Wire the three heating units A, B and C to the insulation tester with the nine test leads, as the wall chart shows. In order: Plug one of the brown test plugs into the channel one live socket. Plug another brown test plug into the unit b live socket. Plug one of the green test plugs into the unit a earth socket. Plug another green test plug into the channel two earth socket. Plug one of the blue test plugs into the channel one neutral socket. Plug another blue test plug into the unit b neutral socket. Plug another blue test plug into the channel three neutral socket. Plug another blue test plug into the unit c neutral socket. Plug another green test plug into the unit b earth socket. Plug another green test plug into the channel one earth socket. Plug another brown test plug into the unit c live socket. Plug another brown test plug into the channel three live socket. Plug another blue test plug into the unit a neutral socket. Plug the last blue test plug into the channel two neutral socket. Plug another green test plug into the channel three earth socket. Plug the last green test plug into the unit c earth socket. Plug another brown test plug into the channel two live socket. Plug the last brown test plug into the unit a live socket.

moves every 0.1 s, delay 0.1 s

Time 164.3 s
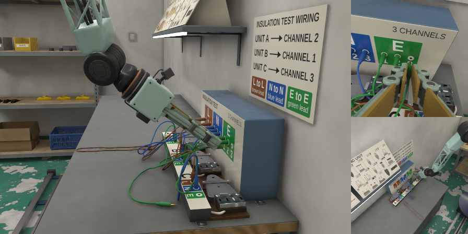C514 R522562446579560511514500401010e424405395

hold
R502500500501499500500
R505499500501499499500
R507499500500499499500
R508500501
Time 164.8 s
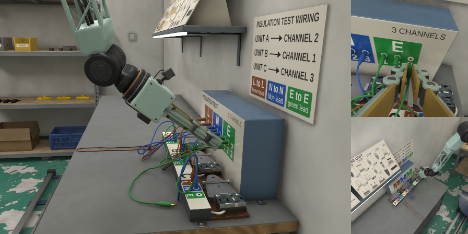C514 R523562445579560512515501401010e424405395

R509500502
R510500502
R512500502
R514501502
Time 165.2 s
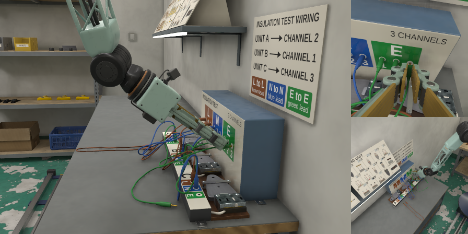C514 R527562446579560512515500401010e426406394

R515501503
R513502502
R512502502
R511502502
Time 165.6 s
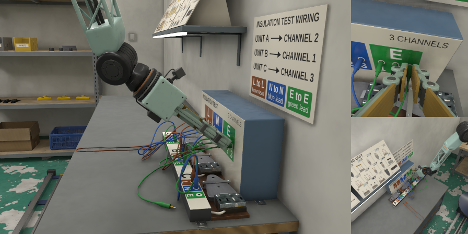C514 R529562446578561512515500401010e427407393

R505501501
R499500500
R498499499
hold
